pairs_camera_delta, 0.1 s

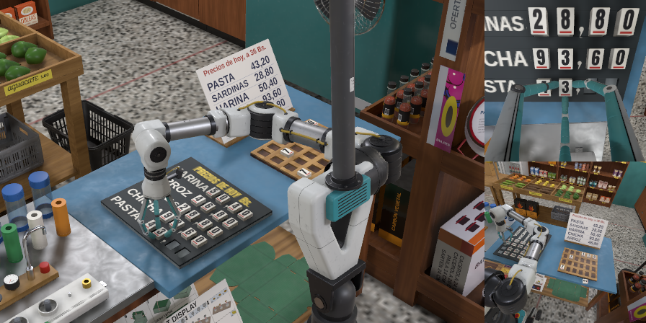R -239 204 2079, -1 82 57, 22 55 -80, 30, tips 0 -21 200, 19 11 200, -18 10 199. Base. Camera 1383, 1 -82 -57

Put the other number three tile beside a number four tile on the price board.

position x=+0 y=+1 z=+1 grip=+5 thumb thumb_x=+0 thumb_y=-3 thumb_z=+0 index index_x=+2 index_y=+2 index_z=+0 middle middle_x=-2 middle_y=+2 middle_z=+0 | base forward=+0 left=+0 turn_left=+0.0
